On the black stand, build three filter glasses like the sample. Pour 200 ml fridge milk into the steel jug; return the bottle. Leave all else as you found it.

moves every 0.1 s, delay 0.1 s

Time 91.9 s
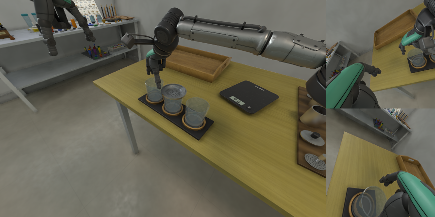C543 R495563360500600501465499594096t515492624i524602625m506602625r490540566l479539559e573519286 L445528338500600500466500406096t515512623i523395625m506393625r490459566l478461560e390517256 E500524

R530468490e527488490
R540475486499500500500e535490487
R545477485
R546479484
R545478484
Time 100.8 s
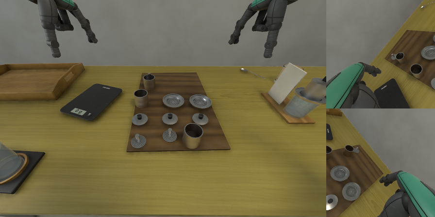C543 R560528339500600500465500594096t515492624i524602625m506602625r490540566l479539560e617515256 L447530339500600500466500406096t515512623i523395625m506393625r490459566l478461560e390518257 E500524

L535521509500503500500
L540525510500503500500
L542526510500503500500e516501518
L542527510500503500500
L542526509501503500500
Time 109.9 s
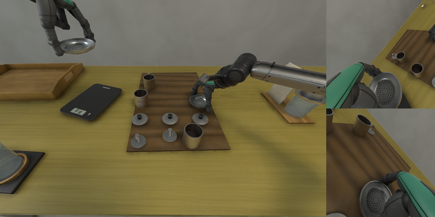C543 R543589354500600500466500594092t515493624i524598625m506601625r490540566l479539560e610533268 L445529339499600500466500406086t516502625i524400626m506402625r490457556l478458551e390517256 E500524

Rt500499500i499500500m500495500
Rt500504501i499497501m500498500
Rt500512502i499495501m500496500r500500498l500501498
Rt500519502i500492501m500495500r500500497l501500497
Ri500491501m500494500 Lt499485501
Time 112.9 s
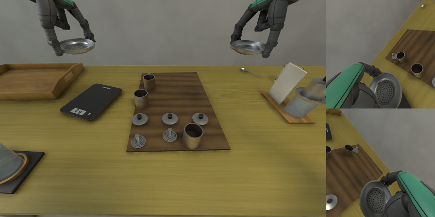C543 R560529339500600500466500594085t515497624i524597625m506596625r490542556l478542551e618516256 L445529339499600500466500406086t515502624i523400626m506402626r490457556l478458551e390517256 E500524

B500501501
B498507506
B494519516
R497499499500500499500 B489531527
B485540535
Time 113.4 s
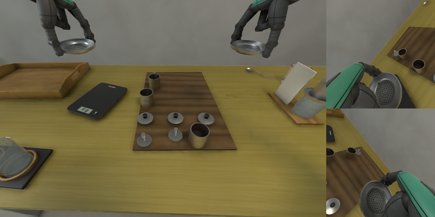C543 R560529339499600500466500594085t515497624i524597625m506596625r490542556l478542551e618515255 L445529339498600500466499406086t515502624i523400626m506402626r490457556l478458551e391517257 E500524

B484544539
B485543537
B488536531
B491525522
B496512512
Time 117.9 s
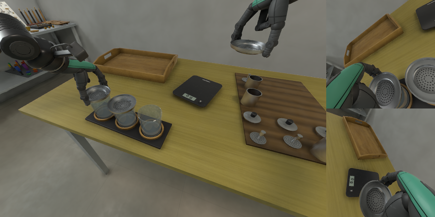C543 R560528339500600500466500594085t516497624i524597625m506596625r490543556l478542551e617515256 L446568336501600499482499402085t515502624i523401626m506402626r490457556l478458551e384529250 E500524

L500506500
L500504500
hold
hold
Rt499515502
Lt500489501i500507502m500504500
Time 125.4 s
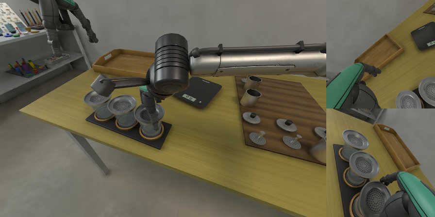C543 R493570317499600501466498594096t516488623i524603625m506606625r490543559l478541554e588518281 L446529339501600500466500406096t515512623i524395625m506394626r490460566l479461560e390517257 E500524

Rt499500500r500498504l500500503
Rr500498504l500500502
Rr500500502
Rr500500502
Rl501500501
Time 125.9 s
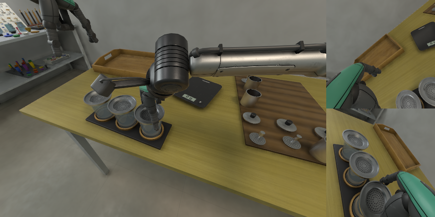C543 R493570317499600501466498594096t515488623i524603625m506606625r490540565l478539559e588518281 L446529339501600500466500406096t515512623i524395625m506394626r490460566l479461560e390517257 E500524

hold
Rr500500501
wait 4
R500499499
R500494499
R501486500
R505478501
R511473503
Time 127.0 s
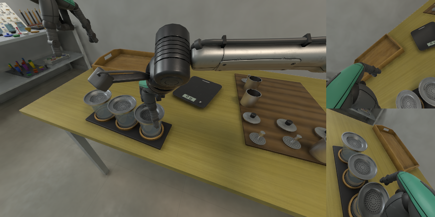C543 R494565317499600501466498594096t515488623i524603625m506606625r490540566l479539559e589516280 L446529339501600500466500406096t515512623i524395625m506394626r490460566l479461560e390517257 E500524

R526473508e521492487
R541476513500499499500e530494481
R549477515
R549476515
R548476515
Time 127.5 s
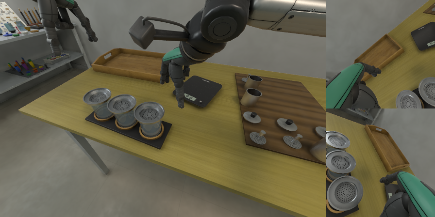C543 R514551324499600502465498594096t515488623i524603625m506606625r490540566l479539559e603514271 L446529339501600500466500406096t515512623i524395625m506394626r490460566l479461560e390517257 E500524

R548477515
R548477515e521502480
R549477515499500499500e517499479
R549477515
R548478515
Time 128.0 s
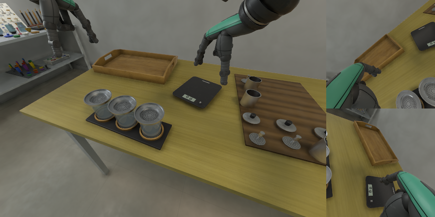C543 R540540333500600501465499594096t515488623i524603625m506606625r490540566l479539559e615516260 L446530340501600500466500406096t515512623i524395625m506394626r490460566l479461560e390518257 E500524

R546478515
R544479514
R535483511
R524488507
R511494504
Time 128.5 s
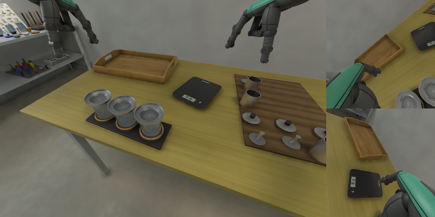C543 R561530339500600501465499594096t515488623i524603625m506606625r490540566l479539559e618517256 L446530340501600500466500406096t515512623i524395625m506394626r490460566l479461560e390518257 E500524

R503498501
hold
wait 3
R499500500
hold
hold
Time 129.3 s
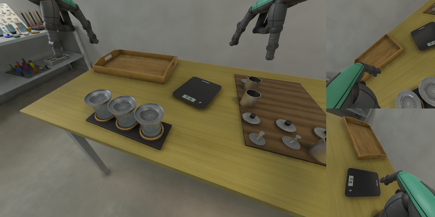C543 R561530340500600501465499594096t515488623i524603625m506606625r490540566l479539559e618517256 L446530340501600500466500406096t515512623i524395625m506394626r490460566l479461560e390518257 E500524

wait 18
B500498498
B498489487
B494476470
B490465455
R508500498500500501500 B489460449
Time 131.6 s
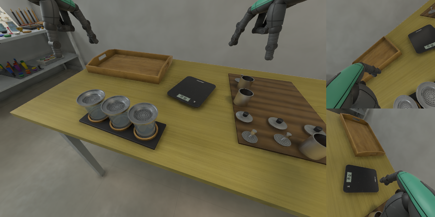C543 R561529340501600501465500594096t515488623i524603625m506606625r490540566l479539559e623517253 L446530339502600500466500406096t515512623i523395625m506394626r490460566l479461560e395518258 E500524

B490463453
B494474467
R494499500 L494501500500500500500 B497488484
B499490486
B499479472
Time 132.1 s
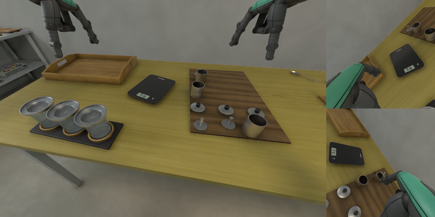C543 R561530340499600501465499594096t515488623i524603625m506606625r490540566l479539559e616517257 L446529340499600500466500406096t515512623i523395625m506394626r490460566l479461560e389518258 E500524

B498464456
B497456447
B497458450
B498470463
B499486483
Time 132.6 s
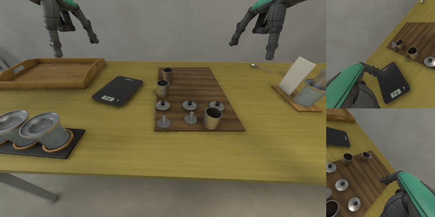C543 R561530340499600500466499594096t515488623i524603625m506606625r490540566l479539559e617517255 L446529340499600500466499406096t515512623i523395625m506394626r490460566l479461560e390517258 E500524

hold
hold
hold
hold
hold
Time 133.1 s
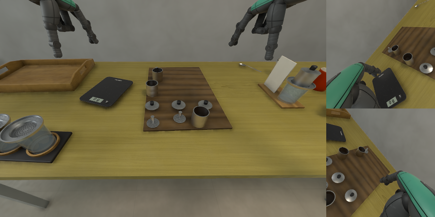C543 R561530340501600500465500594096t515488623i524603625m506606625r490540566l479539559e618517257 L446530340500600500466500406096t515512623i523395625m506394626r490460566l479461560e391518257 E500524

hold
hold
hold
hold
hold
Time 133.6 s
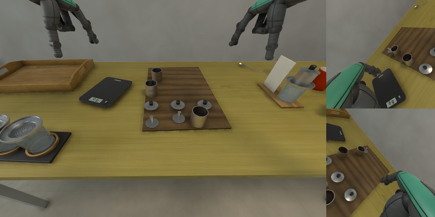C543 R561530340500600501465500594096t515488623i524603625m506606625r490540566l479539559e618517257 L446530340500600500466500406096t515512623i523395625m506394626r490460566l479461560e390518257 E500524

hold
hold
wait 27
L505504504t500494502i500502501m500501500
L511510508t500489502i500508501m500507500
L518518514t500490501i500512500m500512499
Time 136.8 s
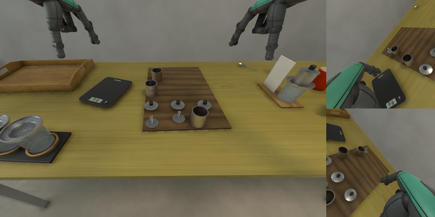C543 R561530340500600501465500594096t515488623i524603625m506606625r490540566l479539559e618517257 L449531341500600500466500406095t515507624i523398626m506396626r490460566l479461560e391518259 E500524

L524524519t500495500i500511500
L529527523t500497500i500503500m500504500
L531529524i501500500m500501500
L531529524t500494500i500502500m500502500l500500499
L530529524t500499500i500501500l500500499e522503520
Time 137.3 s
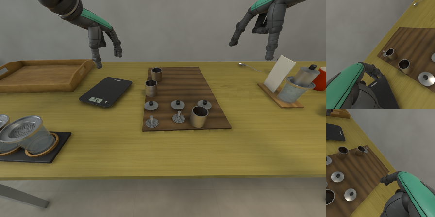C543 R561530340500600501465500594096t515488623i524603625m506606625r490540566l479539559e618517257 L463546353500600499466499406078t515499625i524408626m506405625r490460566l479461560e401521269 E500524

L530529524t500498500i500501500
L531529524t500492500i500504500m500505500r500500498l500500499
L531531524t500499500i500501500m500502500r500500501l500500501
L531530524501499500500t500501500i500499500r500500501l500500501
L529528523r500500501
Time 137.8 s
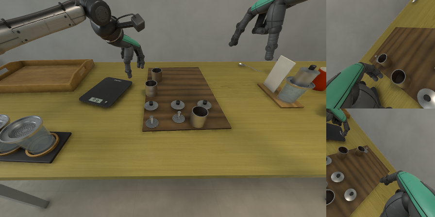C543 R561530340500600501465500594096t515488623i524603625m506606625r490540566l479539559e618517257 L480562366500600499466499406070t515495625i524410626m506409625r490460566l478461560e415525280 E500524

L526525521i500499500
L520519516
L514513511
L507506505
hold
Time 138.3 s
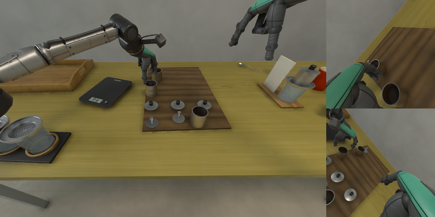C543 R561530340500600501465500594096t515488623i524603625m506606625r490540566l479539559e618517257 L489572373500600500467500406073t515497625i524409626m506409625r490460566l478461560e427529285 E500524

hold
hold
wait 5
L500501500
L500506500
L500513499
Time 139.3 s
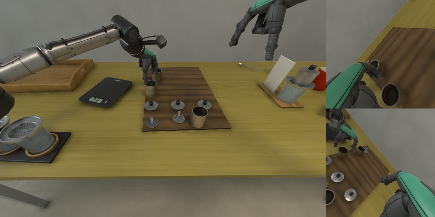C543 R561530340500600501465500594096t515488623i524603625m506606625r490540566l479539559e618517257 L489572373500600500467500406073t515497625i524409626m506409625r490460566l478461560e426529285 E500524

L500517499e498504500
L499519499
L500517499
L500515499
L500508500
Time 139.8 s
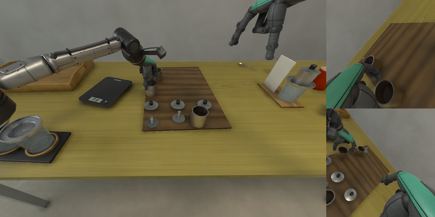C543 R561530340500600501465500594096t515488623i524603625m506606625r490540566l479539559e618517256 L489580373500600500467500406073t515497625i524409626m506409625r490460566l478461560e426532285 E500524

hold
L500500500
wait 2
Lt500498500i500503500m500504501
Lt500493500i500508500m500509501
Lt500489500i500511500m500512500
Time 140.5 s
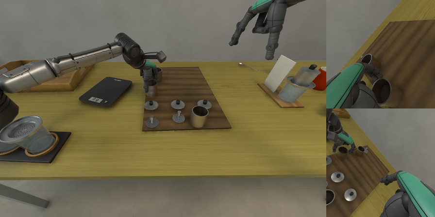C543 R561530340500600501465500594096t515488623i524603625m506606625r490540566l479539559e618517257 L489582373500600500467500406071t515497625i524410626m506411625r490460566l478461560e426533285 E500524

Lt500490500i500511500m500512500
Lt500490500i500511500m500505500
Lt500496500i500505500m500505500
Lt500498499i500501499m500502499
Lt501492499i499503499m500504498r500500498l501499498
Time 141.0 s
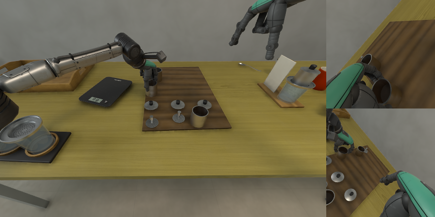C543 R561530340500600501465500594096t515488623i524603625m506606625r490540566l479539559e618517257 L489582373500600500467500406051t515488625i524422626m506422626r490460566l478461560e426533285 E500524

Lt501486498i499505499m500506498r500500497
Ll501500497
Lt501484498i499508499m500508498r500500497l501500497
Lr500500497
Li499509499r500500497l500500498
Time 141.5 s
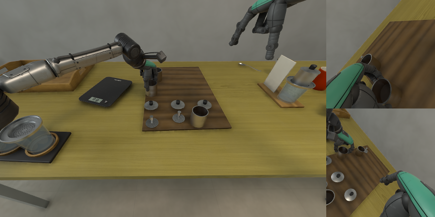C543 R561530340500600501465500594096t515488623i524603625m506606625r490540566l479539559e618517256 L489582373500600500467500406049t515487624i524421625m506423625r490460563l479461557e426533285 E500524

Lm500508499r500500497l500500498
hold
Lr500499497l500499498
hold
hold
